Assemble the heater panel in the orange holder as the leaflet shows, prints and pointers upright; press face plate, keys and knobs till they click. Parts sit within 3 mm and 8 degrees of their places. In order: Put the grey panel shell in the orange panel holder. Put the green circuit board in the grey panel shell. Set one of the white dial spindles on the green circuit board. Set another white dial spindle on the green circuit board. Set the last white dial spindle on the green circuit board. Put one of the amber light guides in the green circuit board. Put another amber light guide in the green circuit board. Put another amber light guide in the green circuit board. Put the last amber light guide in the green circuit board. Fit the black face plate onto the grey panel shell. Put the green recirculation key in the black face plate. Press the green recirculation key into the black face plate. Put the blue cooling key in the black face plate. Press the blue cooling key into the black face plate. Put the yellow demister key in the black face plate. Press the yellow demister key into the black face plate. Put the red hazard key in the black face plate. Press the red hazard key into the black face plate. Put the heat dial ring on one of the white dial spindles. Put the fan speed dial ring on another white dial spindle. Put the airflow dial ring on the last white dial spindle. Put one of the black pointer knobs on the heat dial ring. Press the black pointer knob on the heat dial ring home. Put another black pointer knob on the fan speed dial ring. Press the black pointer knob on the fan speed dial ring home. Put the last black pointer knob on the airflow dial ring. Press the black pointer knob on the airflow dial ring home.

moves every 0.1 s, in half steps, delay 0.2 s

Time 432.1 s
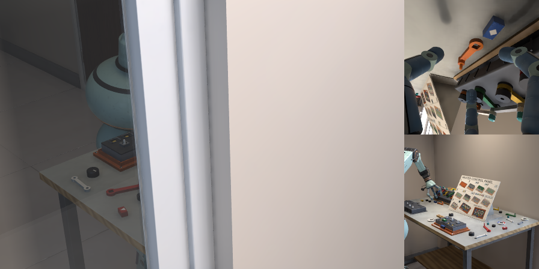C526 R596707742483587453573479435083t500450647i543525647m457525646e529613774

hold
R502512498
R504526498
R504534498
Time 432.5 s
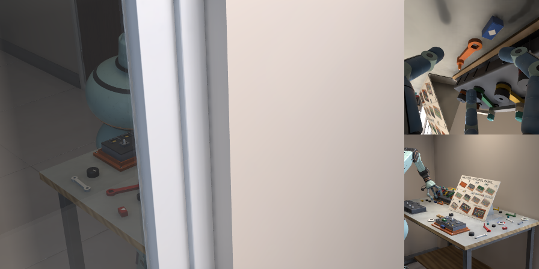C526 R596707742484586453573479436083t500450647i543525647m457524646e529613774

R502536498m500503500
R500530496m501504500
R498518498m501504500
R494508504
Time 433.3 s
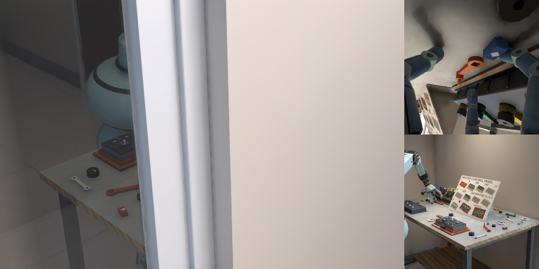C526 R595716742484587453573478435083t500450647i542526647m458526646e531617774

R484500513
R484500511i501500499
R486500510
R494494504i501500500
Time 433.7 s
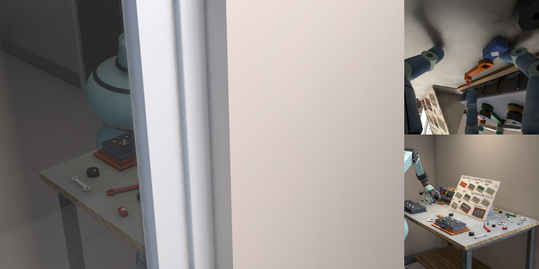C526 R591716745484587453573478435084t500450647i543525647m457525646e529613775

R502484498
R504472498
R502464498
R500468500
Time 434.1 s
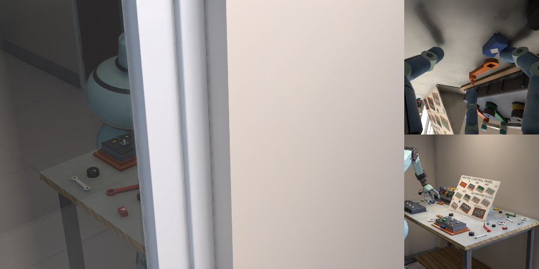C526 R590715746484587453573479435084t500450647i544525647m457525646e528610776

R500476500
hold
R500496500
hold
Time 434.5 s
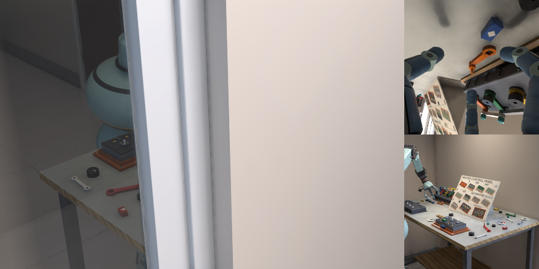C526 R590708746484587453573479435084t500450647i544525647m457525646e527607776

hold
R502492500504496500500t500506500i495497500m505497500
R504484502508492502500t500512500i490494500m510494500
R506482504514486502500t500512500i490494500m510494500
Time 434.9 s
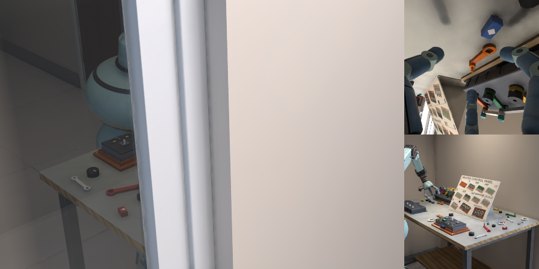C526 R590708746484587453573479435084t500450647i544525647m457525646e526607776

R510488504520480503500t500512500i490494500m510494500
R512492504524478503500t500512500i489494500m510494500
R512494506524478501500t500511500i489494500m510494500
R510496506524476501500t500506500i495497500m504497500
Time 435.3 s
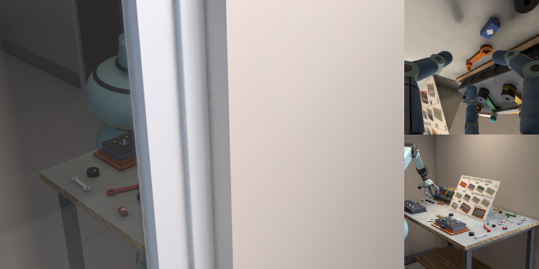C526 R591705747486591460580486442059t500464647i533519647m467519647e525604774

R508498504522476501500t500503500i495497500m504497500
R510500504522476499500t500503499i496498499m503498499
R512500506522476497500t500507498i492495497m508496497
R512500504522474497500t500499500i499500500m502499500
